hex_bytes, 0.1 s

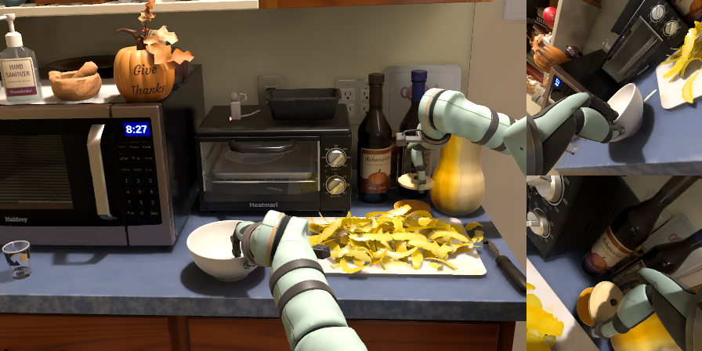R 305 458 1150, 0 100 0, -4 0 100, 70, tips 13 -1 104, 17 81 105, 3 82 105. L -47 483 871, -19 90 40, 38 44 -81, 1, tips 13 -36 104, 18 -49 105, 3 -50 106. Camera 541, -1 35 94, 100 4 0

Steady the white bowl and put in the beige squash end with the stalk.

87974D76C7FA7F374350B800800800800800800800800800800800800800800800FFF800800800800800800800800800
